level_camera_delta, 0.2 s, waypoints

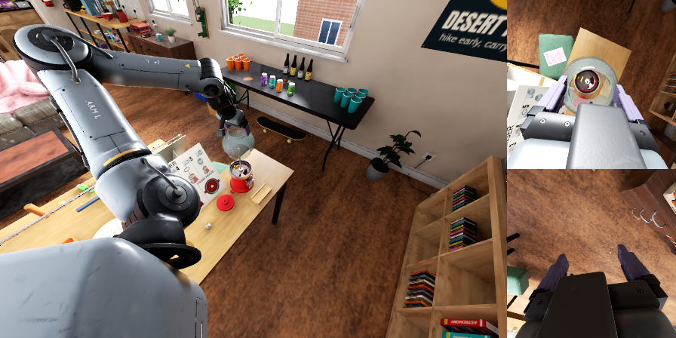R 476 739 -229, 0 100 0, 18 0 -98, 94. L -67 469 614, 20 90 39, 89 0 -45, 87. Base. Head 80 50. Camera 867, 0 77 64, 100 0 0

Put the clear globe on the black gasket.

R500500500 L500540500500500500490
